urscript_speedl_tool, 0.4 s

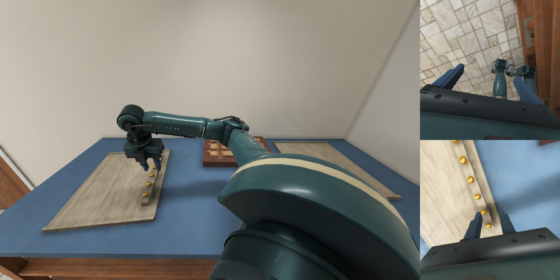R -212 354 416, 1 98 18, 100 -1 -1, 36. L -379 325 -179, -1 100 0, 54 1 84, 110. Base. Head -57 30. Camera 473, 0 50 87, 100 0 0

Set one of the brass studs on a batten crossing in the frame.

speedl(in_tool([-0.024, -0.048, 0.068, 0.00, 0.06, 0.01]), a=5) # right
rq_move(172) # right
speedl(in_tool([0.000, 0.000, 0.000, 0.00, 0.00, 0.00]), a=5) # left
rq_move(0) # left
set_base([0.000, 0.000, 0.000])
set_head([0.00, 0.00])
